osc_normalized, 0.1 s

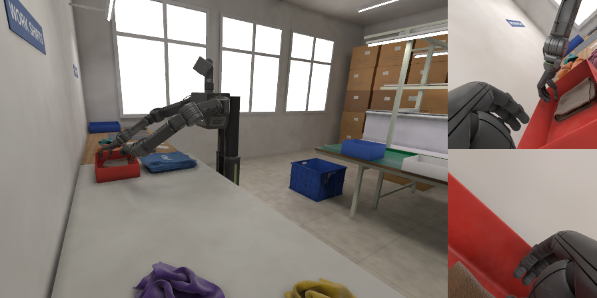R 710 -285 69, 29 0 -96, 96 -1 29, 20, tips 13 25 104, 17 57 105, 3 58 105, -10 55 102, -23 57 92. L 594 90 162, 20 -55 -81, -28 76 -58, 40, tips 12 -13 105, 18 -65 105, 4 -66 105, -11 -66 102, -23 -68 92. Base. Camera 721 1363 514, -49 -84 -24, -87 50 3

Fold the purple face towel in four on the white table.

[-0.042, 0.002, 0.061, 0.002, -0.018, 0.006, 0.57, 0.000, -0.007, 0.003, 0.000, 0.000, 0.000, 0.000, 0.000, 0.000, 0.000, 0.000, 0.000, 0.000, 0.000, 0.000, 0.000, 0.000, 0.000, 0.000, 0.000, 0.000, 0.01, 0.000, 0.000, 0.000, 0.000, 0.000, 0.000, 0.000, 0.000, 0.000, 0.000, 0.000, 0.000, 0.000, 0.000, 0.000, 0.000, 0.000, 0.000]
